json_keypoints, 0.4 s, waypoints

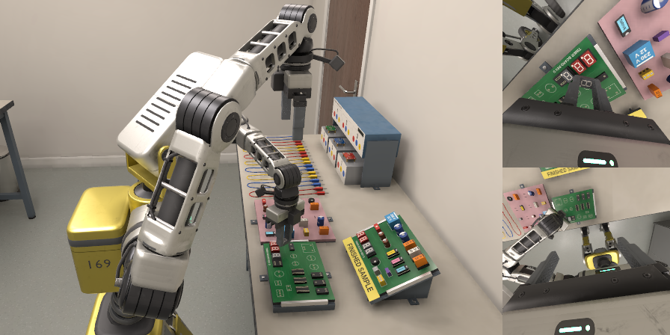R 337 52 476, 0 0 -100, 0 -100 0, 110. L 367 189 64, 0 0 -100, 82 58 0, 24. Base. Camera 149 -753 793, 11 88 -46, 99 -12 1
{"right": {"points": [337.3, 52.0, 596.4, 337.3, 117.1, 476.4, 337.3, -12.9, 476.3]}, "left": {"points": [366.6, 188.5, 184.2, 384.8, 201.4, 64.3, 349.3, 176.3, 64.1]}, "base": [0.0, 0.0, 0.000]}

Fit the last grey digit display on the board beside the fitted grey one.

{"right": {"points": [337.4, 52.0, 596.2, 337.4, 117.1, 476.3, 337.4, -12.9, 476.2]}, "left": {"points": [343.5, 143.0, 176.9, 353.4, 143.0, 56.9, 333.4, 142.6, 56.9]}}
